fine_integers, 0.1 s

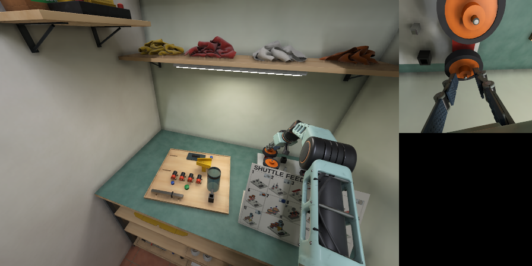R 841 -31 149, 50 18 -85, -34 94 0, 38. Base. Camera 4 165 755, 78 28 -56, 33 -94 0
84146,-3110,14879,-4502,25478,1274,3800,0,0,0

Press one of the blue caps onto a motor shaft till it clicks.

83838,-1946,17179,-4501,25462,1261,3801,-3,5,3
